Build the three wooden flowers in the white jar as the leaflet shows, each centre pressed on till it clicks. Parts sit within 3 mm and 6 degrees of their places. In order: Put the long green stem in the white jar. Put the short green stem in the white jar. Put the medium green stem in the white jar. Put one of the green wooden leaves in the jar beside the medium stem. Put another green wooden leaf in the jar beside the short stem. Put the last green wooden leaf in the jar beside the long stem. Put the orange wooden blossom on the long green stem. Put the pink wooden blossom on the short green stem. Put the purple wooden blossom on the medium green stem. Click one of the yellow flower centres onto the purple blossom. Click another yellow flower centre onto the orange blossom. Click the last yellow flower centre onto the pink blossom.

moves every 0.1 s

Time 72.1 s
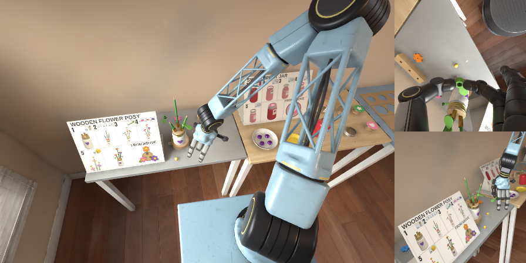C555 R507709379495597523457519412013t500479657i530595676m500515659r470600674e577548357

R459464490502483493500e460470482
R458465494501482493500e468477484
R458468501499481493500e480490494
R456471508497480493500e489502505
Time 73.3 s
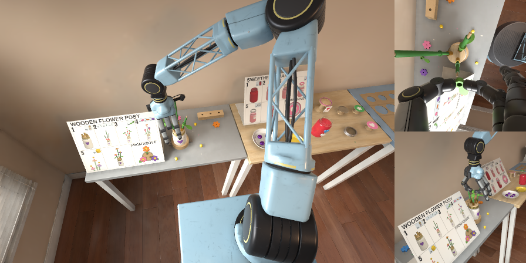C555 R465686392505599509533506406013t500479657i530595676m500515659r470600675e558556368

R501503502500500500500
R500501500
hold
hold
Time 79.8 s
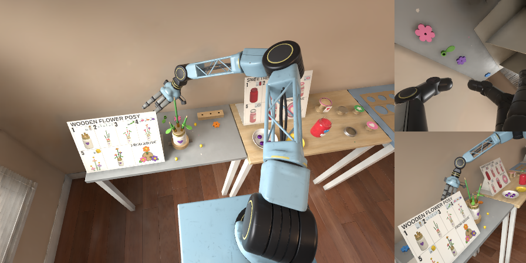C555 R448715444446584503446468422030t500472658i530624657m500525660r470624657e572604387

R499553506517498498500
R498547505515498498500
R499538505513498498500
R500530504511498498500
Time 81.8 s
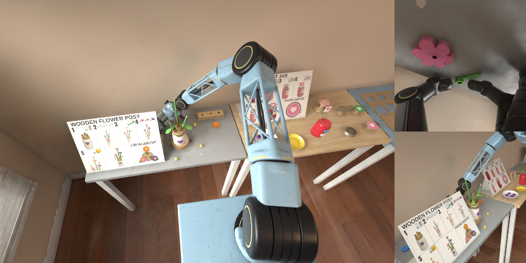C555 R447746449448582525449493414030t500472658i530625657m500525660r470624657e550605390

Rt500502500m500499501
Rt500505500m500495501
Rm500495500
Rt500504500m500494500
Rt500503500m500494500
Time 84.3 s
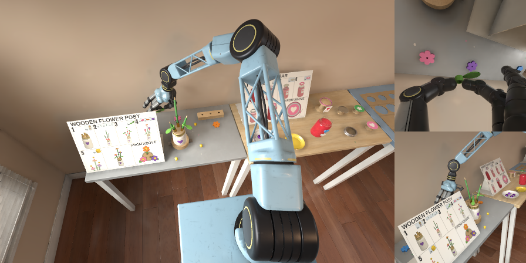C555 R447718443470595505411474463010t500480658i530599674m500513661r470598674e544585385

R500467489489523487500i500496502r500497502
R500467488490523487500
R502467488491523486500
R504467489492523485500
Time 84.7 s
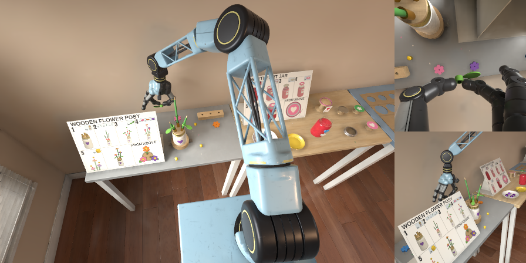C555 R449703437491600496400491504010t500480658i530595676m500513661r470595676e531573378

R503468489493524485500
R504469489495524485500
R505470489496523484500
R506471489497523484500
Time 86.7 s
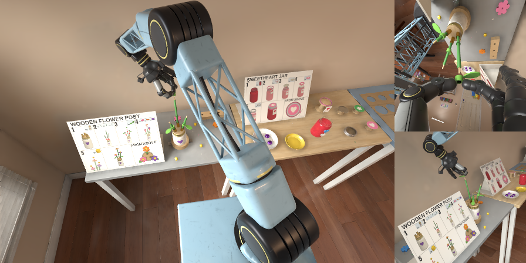C555 R472665420561574473520518596010t500480658i530595676m500513661r470595676e491561356

Rm500492496
Rt500503498i500501499m500495497r500501499
Ri500506497m500496498r500505497
Ri500508496r500508496
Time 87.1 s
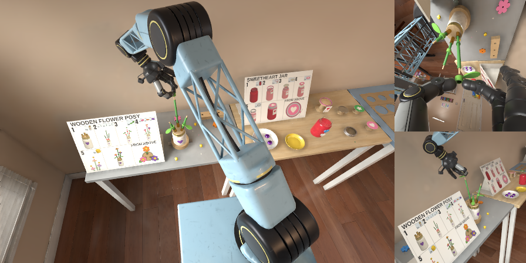C555 R472665419561574473521518596010t500480658i530598675m500513661r470597675e491561356

Ri500509496r500509496
R501501500500500502500i500506497r500507496
R501502500500501504500
R502504500500501506500i500503498r500503498
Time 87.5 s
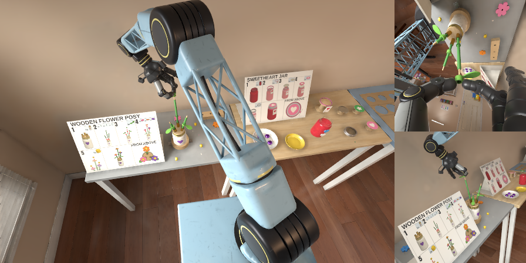C555 R472666419558577472521519596010t500480658i530605671m500514661r470605671e492560357

R503507499501501507500
R502509498m500495497
R501510497500501502500
R500512497i500499500r500499501
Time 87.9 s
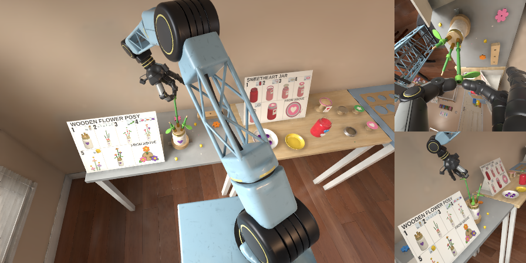C555 R473671419554580472521519596010t500480658i530607670m500513660r470607670e495559357

R501513497
R501514496
R501515495i500501500
R501516495
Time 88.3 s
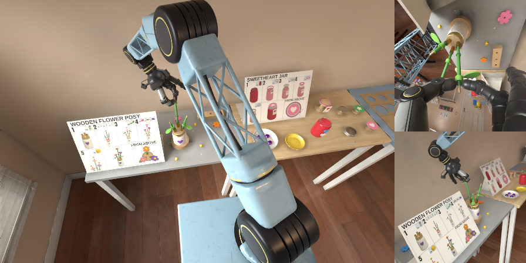C555 R473677417554580472521520596010t500480658i530607670m500513660r470606671e494560358

R501516496t500503499i500501500r500501499
R501516496e501505504
R501516496
R501517495
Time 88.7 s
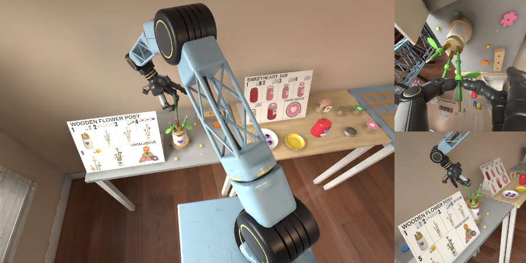C555 R473684415554580472521519596010t500480658i530607670m500513660r470607670e493563359

R501517495
R501516495
R501514496
R501512497
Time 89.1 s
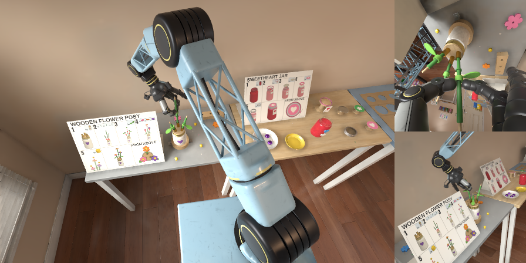C555 R473691413554580472521520596010t500480659i530607670m500513660r470607670e492565360

R501511497
R501509498
R500507499
R500505500
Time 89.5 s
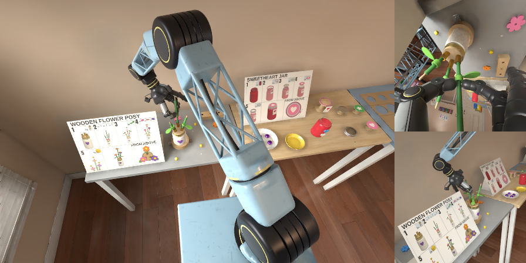C555 R473695412554580472521520596010t500480658i530607670m500513660r470607670e491567361

R500503500
hold
Ri500498501m500494497r500498501
Rt500504498i500496502r500495503
Ri500494503m500493497r500492504
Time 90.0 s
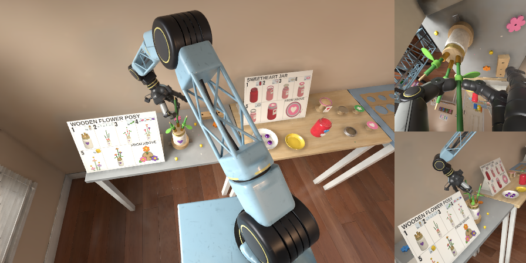C555 R473695412553580472521520596010t500480658i530605671m500513660r470604671e491567361

R500500500t500505498i500493504m500492496r500492504
Ri500493504r500493503
Ri500494503r500495502
Rr500497502
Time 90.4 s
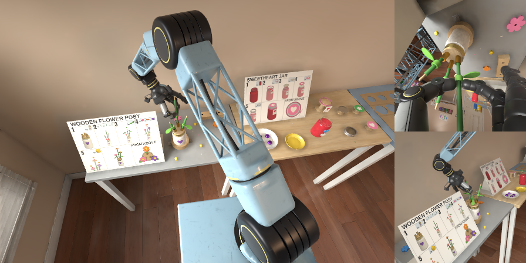C555 R473695412553580472521520596010t500480659i530597675m500513660r470596675e491567361

hold
hold
Rt500505497i500499500r500499501
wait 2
Rt500503499m500496498
Rt500501500m500499500
Rt500499500m500501500
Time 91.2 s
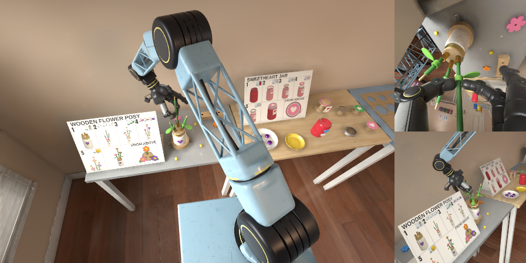C555 R473695412553580472521520596010t500480659i530595676m500513660r470595677e491567361

hold
Rt500498500m500502500
Rt500498500m500502500
Rt500494500m500505500
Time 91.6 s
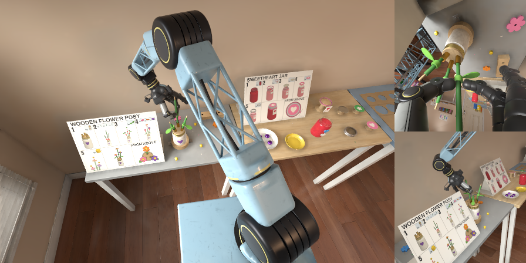C555 R473695412553580472521520596013t500478659i530595676m500515661r470595677e491567361

Rt500491500i500513493m500509500r500515492
Rt500490501i500517491m500512500r500521487
Rt500490500i500521487m500512500r500520487
Rt500490501i500518488m500512500r500514490
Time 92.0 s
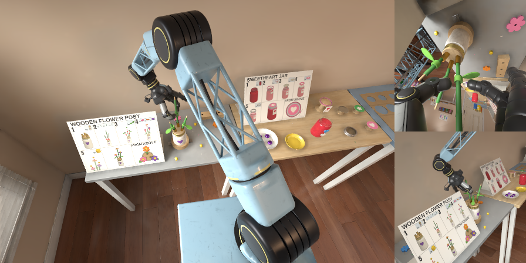C555 R473695412553580472521520596034t500469659i530611667m500526661r470613666e491567361

Rt500494500i500512491r500511492
Ri500507494r500507494
Rt500500499i500502498r500504496
R499499500i500505496r500502498
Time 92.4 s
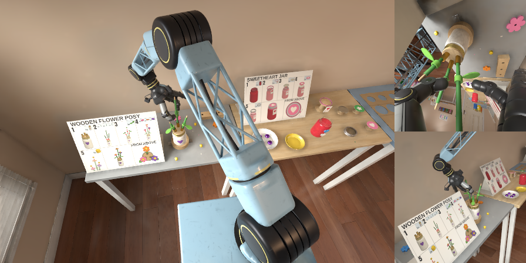C555 R473695412553580472521519596048t500463658i530620661m500534661r470623658e491567361

R497498501i500505496
R494496502i500504496
R490494502i500501499
R487489504501501501500i500502498
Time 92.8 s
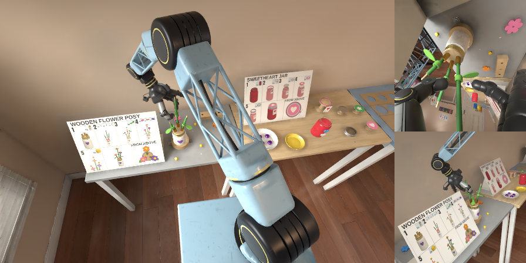C555 R471693413553580472521520596047t500464658i530622659m500534661r470624657e490568361

R487483506503503501500
R493475508504505503500
R501467509506509505500
R511462508508513507500
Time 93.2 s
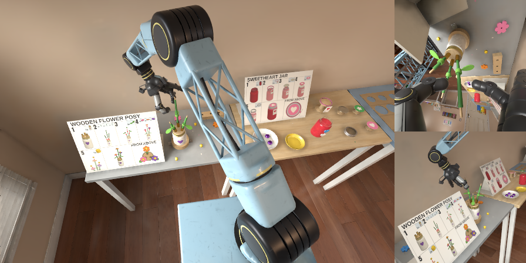C555 R467683416548584473528515595047t500464658i530623659m500534661r470624657e493562358

R520460507510516508500
R529465505512519508500
R536477503513522507500
R541493502512523506500
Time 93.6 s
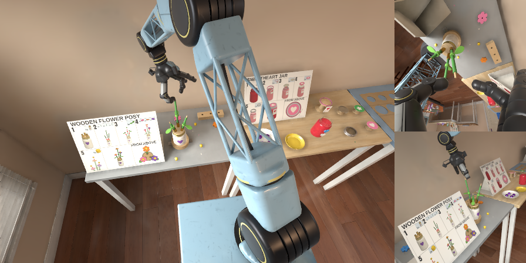C555 R478669419531593478553503585047t500464658i530623659m500534661r470624657e506544350

R543510504512524505500
R543523506512524505500
R542533508512523504500e518494501
R540539509512522502500e513502507
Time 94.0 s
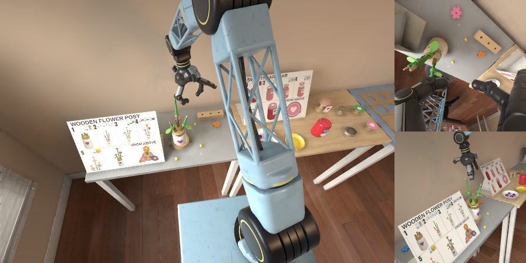C555 R497678421518597486580494560047t500464658i530623659m500534661r470624657e515538347

R536544510511522502500
R533547510511522502500
R531549510511521501500
R529549510510520501500
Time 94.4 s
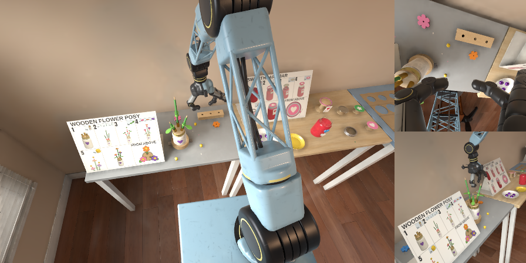C555 R511698426513599496595489529047t500464658i530623659m500534661r470624657e517543354

R526550511510520502500
R525552510510520502500
R524552510510519502500
R521550509509518503500
